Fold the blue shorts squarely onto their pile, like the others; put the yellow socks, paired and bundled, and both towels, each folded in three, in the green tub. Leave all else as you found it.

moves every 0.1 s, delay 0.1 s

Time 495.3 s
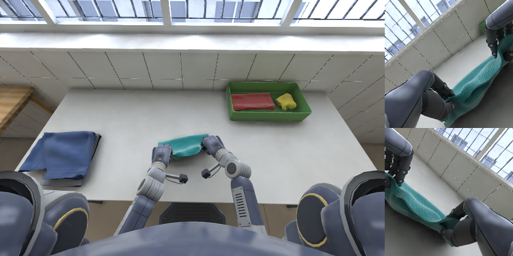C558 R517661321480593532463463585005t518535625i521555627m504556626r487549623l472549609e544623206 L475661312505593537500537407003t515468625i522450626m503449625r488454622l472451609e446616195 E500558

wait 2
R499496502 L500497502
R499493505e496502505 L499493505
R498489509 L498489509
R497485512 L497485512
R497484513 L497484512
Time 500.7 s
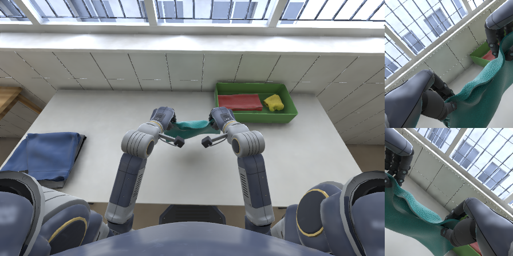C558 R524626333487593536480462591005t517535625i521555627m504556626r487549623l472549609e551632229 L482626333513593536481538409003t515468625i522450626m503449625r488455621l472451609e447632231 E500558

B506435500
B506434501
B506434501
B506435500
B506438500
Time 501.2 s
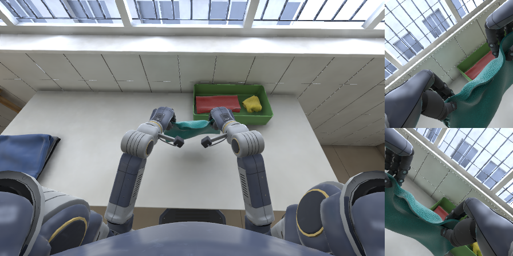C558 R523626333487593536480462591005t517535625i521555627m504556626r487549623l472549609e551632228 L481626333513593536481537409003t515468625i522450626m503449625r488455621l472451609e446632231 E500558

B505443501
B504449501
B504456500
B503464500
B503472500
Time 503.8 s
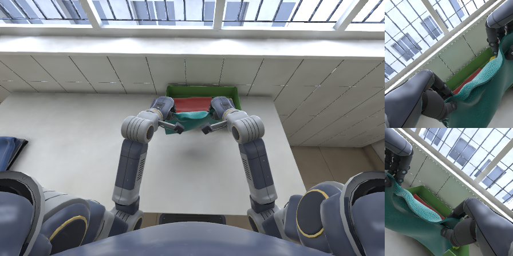C558 R524621343488593536481463591005t517535625i521555627m504556626r487549623l472549609e561633246 L481621343513593535481537409003t515468625i522450626m503449625r488455621l472451609e450633245 E500558

R499493525502500501500 L499493525502500499500
R499494526 L499494526
R499495526502501500500 L499496526
R500497526 L499497526502501500500
R499497525502500500500 L499497526
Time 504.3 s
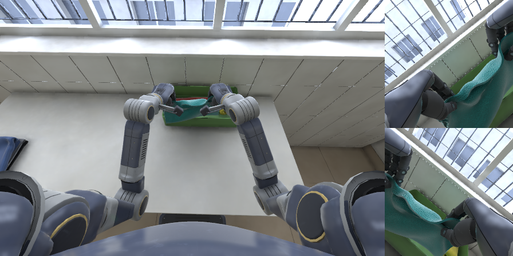C558 R523618357487592537482461590005t517535625i521555627m504556626r487549623l472549609e567629262 L481618358514592537481539410003t515467625i522450626m503449625r488455621l472451609e452631258 E500558

R499498525 L499498526
R500500525502501501500 L498499526502500500500
R499502525e505491517 L499501526
R499502525502501500500 L499503526501501499500
R500503525 L499504526502501499500
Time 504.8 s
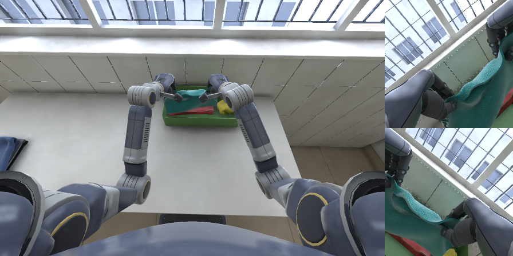C558 R523618372487591539482459589005t517535625i521555627m504556626r487549623l472549609e570624273 L480618373514591539480541411003t515467625i522450626m503449625r488455621l472451609e453628269 E500558

R499505524 L499505525
R499506524502501501500 L499506525
R499506524 L499506525502501500500
R499506523502501500500 L499506524
R499507523502501500500 L499507524
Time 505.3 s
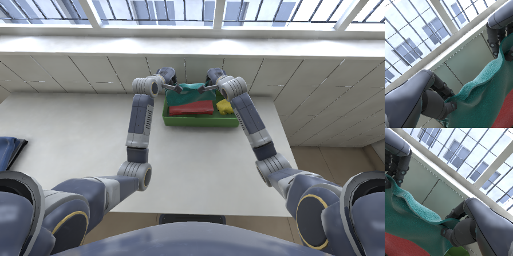C558 R522621386487590541484457589005t517535625i521555627m504556626r487549623l472549609e570620281 L480621388516590541479543412003t516467625i522450626m503449625r488455621l472451609e454624277 E500558

R499509522 L499508524502501500500
R499510522502501500500 L499510523
R499511521 L499511522502501499500
R499512521502501501500 L499512522
R499513521502501501500 L499514522
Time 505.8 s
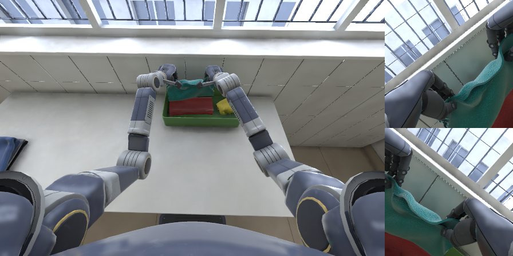C558 R522627399488589543485455588005t517535625i521555627m504556626r487549623l472549609e568616288 L480627401517589542477545414003t516467625i522450626m503449625r488455621l472451609e453619285 E500558

R500514519 L499514521502501500500
R500511515501501500500 L499511516
R500508509 L499507510
R499503503501501500500 L500502504
L500500500
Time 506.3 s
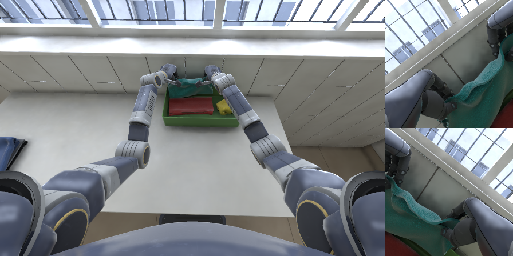C558 R522634409488589545486454588005t517536625i521555627m504556626r487549623l472549609e565612292 L479634412518588544477547415002t516467625i522450626m503449625r488455621l472451609e453614291 E500558

hold
R500499499501500500500
hold
hold
hold
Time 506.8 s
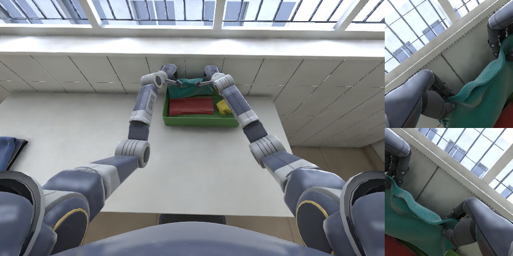C558 R522634410488588546487453587005t517536625i521555627m504556626r487549623l472549609e565612293 L479634412518588544477547415002t516467625i522450626m503449625r488455621l472451609e453614292 E500558

hold
R501498498 L501498498
L501498497
R501499498
hold
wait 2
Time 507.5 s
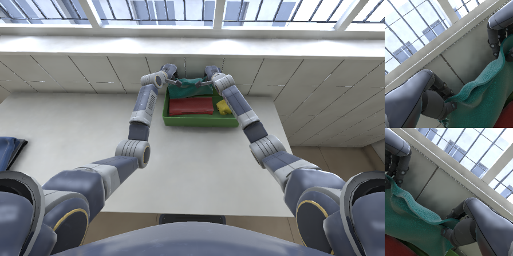C558 R522634409488588546487453587005t517536625i521555627m504556626r487549623l472549609e565612292 L479634412518588544477547415002t516467625i522450626m503449625r488455621l472451609e453614292 E500558

hold
R500503498 L500502497
R501507497500499500500 L500505495499499500500
R501509496499498500500 L500508491498498500500
R501509496 L501508488498498501500
R501509496499499500500 L501507485497499501500
R500507495498499500500 L501506484497499501500
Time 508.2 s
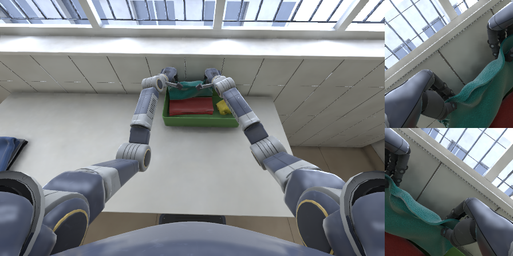C558 R522638408487589544485454588005t517536625i521555627m504556626r487549623l472549609e565613291 L479637409516589542478545413003t516467625i522450626m503449625r488455621l472451609e454616289 E500558

R500506495498499500500e505498502 L500506484497499501500
R500507494498499499500 L501507484496499501500
R500507493498499499500 L501507485495500501500
R500507491498499500500 L501507485495500501500
R500508490498499500500 L500508485495499501500
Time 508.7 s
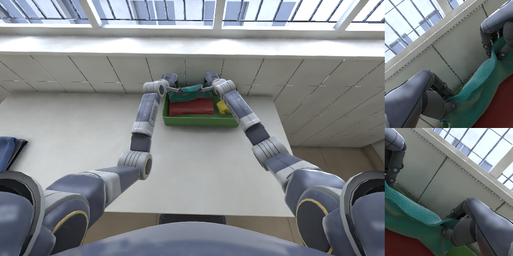C558 R522642406487590541483458589005t517535625i521555627m504556626r487549623l472549609e567613291 L480641401514592536479538410003t516467625i522450626m503449625r488455621l472451609e454620284 E500558

R500508489498498499500 L500509485495499502500
R500508488498498499500 L501509486495500501500
R501508488497499500500 L501509487494500501500
R501509488497499500500 L501509487494500501500
R500509489497499499500 L501510487493500502500
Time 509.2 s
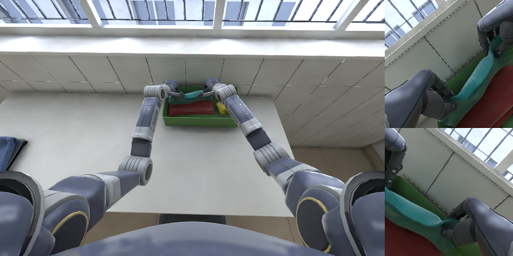C558 R523647400487592536480462590005t517535625i521555627m504556626r487549623l472549609e569616287 L480647393512596527479529406002t515468625i522450626m503449625r488455621l472451609e455622280 E500558

R500510489497499499500 L500510488493499502500
R500510488497499499500 L500510489493499502500
R500511487 L500511489492499502500
R499511488498500500500t502535484 L501511490492499501500
R499509490497500500500 L501508492494500501500t504464484
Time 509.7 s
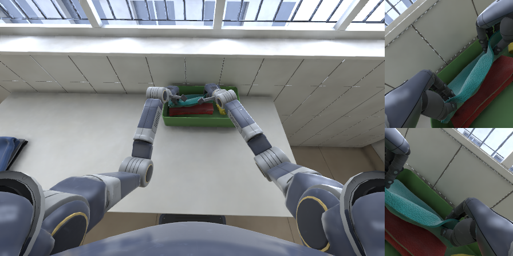C558 R523653394487594532478466592005t517535625i521555627m504556626r487548623l472549609e569618283 L480653386508599514480515403002t515468625i522450626m503450625r488455621l472451609e455623279 E500558

R499506493 L500506494496500501500
R499503496499500499500i498478490
hold
hold
hold
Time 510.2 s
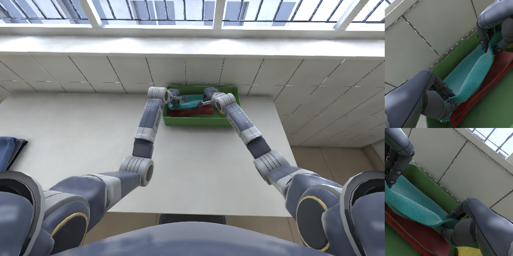C558 R522657391488595529478469593005t517535625i521555627m504556626r487548623l472549609e569619282 L480656384507599507480509402002t515468625i522450626m503450625r488455621l472451609e455622280 E500558

hold
hold
L500500500
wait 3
R500499498
hold
hold
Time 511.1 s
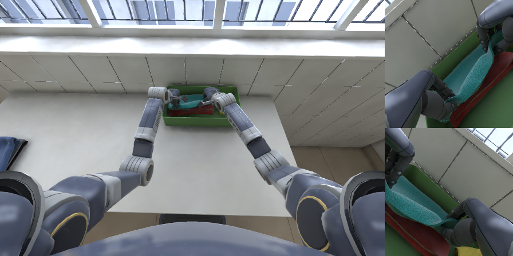C558 R522657391488595529478469593005t517535625i521555627m504556626r487548623l472549609e569620282 L480656384507599508480509402002t515468625i522450626m503450625r488455621l472451609e455622280 E500558

hold
L499499499
hold
R500501498 L500501497499500500500
R500503496 L501503495497500501500
R500506493499500500500 L501506494495499501500
R500507492 L501507493494499501500
R500508492499500500500 L500508493494499501500
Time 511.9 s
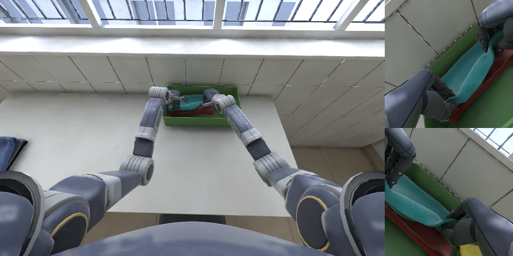C558 R522659389488595528478470593005t517535625i521555627m504556626r487548623l472549609e569620281 L481658382506600502481503402002t515468625i522450625m504450625r488455621l472451609e456622280 E500558

R500508492 L500507493494499501500
R500508492499500500500 L500508494495499501500
R500508492 L500508494495499501500
R500507494499500499500 L500506495496499501500m501509496
R500504496 L500504497497499501500
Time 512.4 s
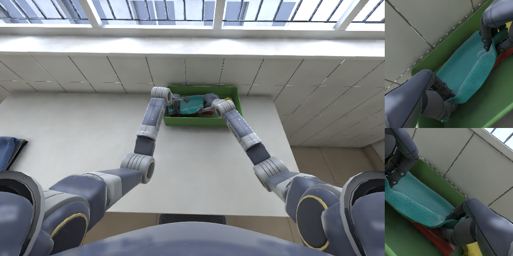C558 R522664386488596526478472593005t517535625i521555627m504556626r487549623l472549609e569622277 L481663379504600492483493402002t515468625i522451625m504450625r488455621l472451609e456621282 E500558

R500502497499500500500
hold
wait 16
R500499499 Lt504464485
R500498499t501526489i499486494m500495497r500505500l498506502 L500498498t502473490i498511495m501502498r499494501l498494501
Rt499501498i500508500m500512500r499516501l497521503 Lt501497498i500489501m501489500r498480503l498483503
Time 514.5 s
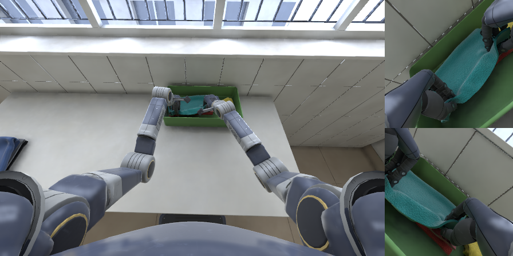C558 R523664385489596525477473594005t517535625i521555627m504556626r487549623l472549609e568623277 L481664379504599491484491402002t515468625i521450625m503450625r488455621l472451609e457621283 E500558

R500498499t498478500i500526500m500523500r500531500l500528502 L500498499t500518500i500472501m500471501r498465502l499468501
R500497499t497471500i500526499r500531499l502529499 Lt500525500i500472500m501469500r499469500
Rt498473499i500520498m500516499r501518498 L500497499t500524499i499480498m501477499r502481498
R500498499t499490499m500510499r501508498l502508498 L500497499t500511499i500488498m501491499r502491498l502491498
R499498499m500506499l501503499 Lt500502499i500494499m500498500
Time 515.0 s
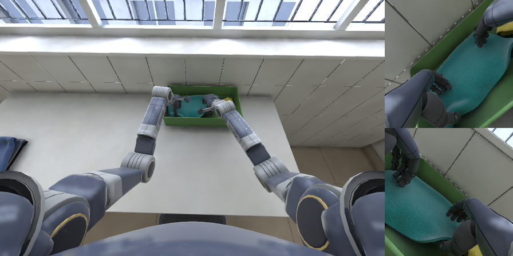C558 R523664385489596525477473594060t515507624i521583625m504581625r487583622l472585610e569623277 L481663379504599490484491402058t515491624i521420625m504416625r487418622l471418611e457621283 E500558

R499497499t500502500m500502500 L500498499t500499500i500497500
L500497499
R500498499i500499500
R500498499 L500498499
R500498499 L499498499
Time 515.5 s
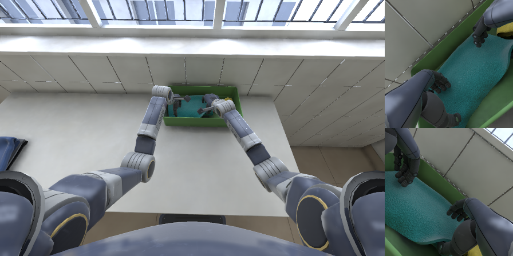C558 R522663385489596525477473594061t515509624i521585625m504585625r487585621l473587610e569623277 L481662379504599490484491402060t515491624i521415625m504415625r488415621l472413609e457620283 E500558

R500497499 L499498499
L500498499
R500497498 L500497499
R500495496 L500495498501500500500
R500493494 L500492496
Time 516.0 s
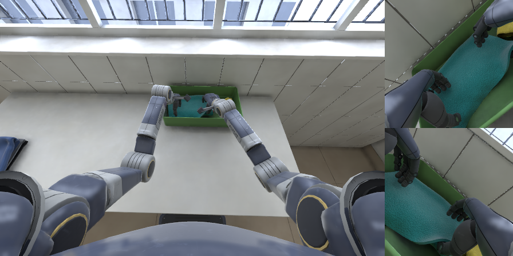C558 R522662385489596525477473594061t515509624i521584625m504585625r487585621l473587610e569623277 L481661379504599491484491402060t515491624i521415625m504415625r488415621l472413609e457620283 E500558

R500490492 L500488494502500499500
R500487491 L500485494503500499500
R500485491 L499484494503500500500
R500484492 L500484495503500500500
R501484493 L500484496503500499500
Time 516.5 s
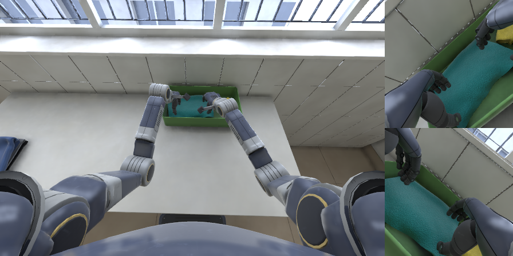C558 R522655381489596525478473593061t515509624i521584625m504585625r487585621l473587610e569624274 L481654377504600496484496401060t515491624i521415625m504415625r488415621l472413609e456622280 E500558

R501484494499500500500 L499484495504500499500
R501484494e505497504 L499484495504500499500
R501484494499501499500 L499484496504500499500
R502484495 L499484497504500499500
R502483495499500500500 L498485496504500500500
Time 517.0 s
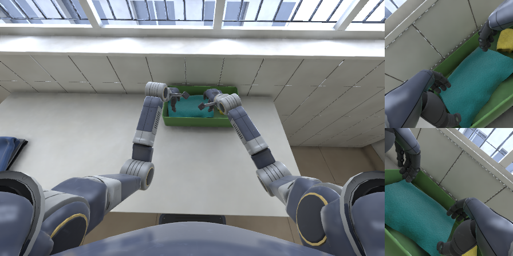C558 R523647378490596524478474594061t515509624i521584625m504585625r487585621l473587610e571624274 L480645375506600503484504401060t515491624i521415625m504415625r488415621l472413609e456624278 E500558

R502482496 L498485496504500500500
R503482496 L498484497504500499500
R503483497499501500500 L498484498504500499500
R502483497 L498485498503500499500
R501486498 L498489498503500500500
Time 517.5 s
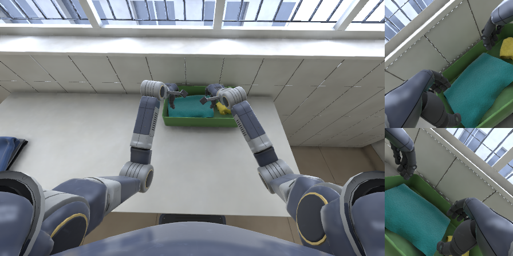C558 R525638376489597523479475595061t515509624i521584625m504585625r487585621l473587610e572623275 L480637374507599511484512402060t515491624i521415625m504415625r488415621l472413609e455625276 E500558

R502490499 L499492498
R501495499 L500496498501500500500
L500498499
hold
R500499499
hold
Re496500501
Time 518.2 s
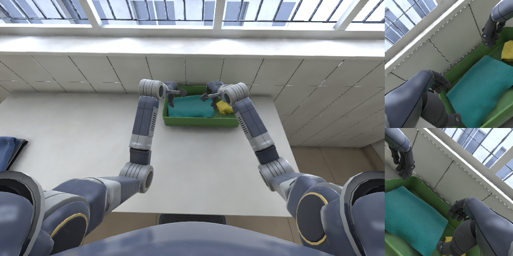C558 R525634376489597523479476595061t515509624i521584625m504585625r487585621l473587610e572622277 L479634374507599513484514402060t515491624i521415625m504415625r488415621l472413609e455625275 E500558

Re492502500
Re489503499
R500498496t500492500i500508500m500508500r500508500l500506498 L499497496501500500500t500508500i500493500m500493500r500492500l501495499
R503494490501501500500t500484500i500517500m500516500r500515500l500512496 L497494491502500500500t500516500i500484500m500484500r500484500l500489496
R506490483502502500500t501483500i500517500m500519500r500517500l500513495 L495490484503499500500t500518500i500484500m500481500r500481500l500488495
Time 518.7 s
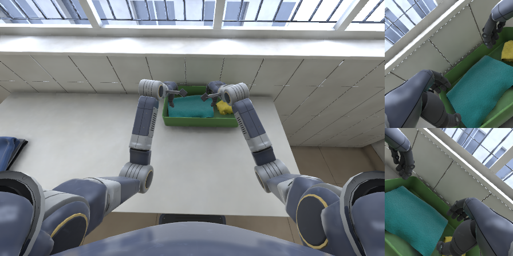C558 R525634376489597523479476595064t515507624i521586625m504586625r487587621l473588609e569623276 L479634374507599514484515402064t515492624i521413625m504413625r488413622l472412609e455625275 E500558

R508486476503502499500t501487499m500514500r500511500l499511495 L494486477504498500500t500514499m500486500l500491496
R509485472504502499500i500505499r500506500l499507496 L492485473505498500500i500494499r500494500
R510486472504502500500r500504500 L491486472506499500500l499493497
R511489472504503500500 L490489473505499500500
R511492472503503500500l500502499 L489492473504498500500
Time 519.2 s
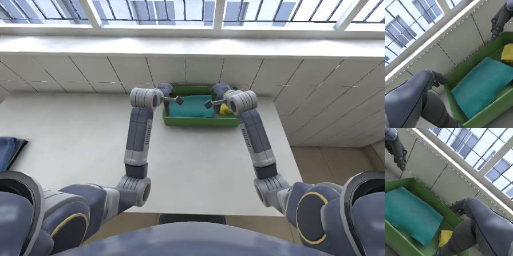C558 R530627364491595529482470594096t516488623i521605625m504606626r487606621l472602603e567628265 L475627362507597522486523404096t515512623i521395624m504394626r487393622l472398604e453629265 E500558

R511494472502502500500 L488494473504498500500
R513495472502502499500 L487495473504498500500
R513495471502503499500 L487496473504498500500
R513495471502503499500 L486496472503498501500
R514496472502502499500 L485497472503499501500
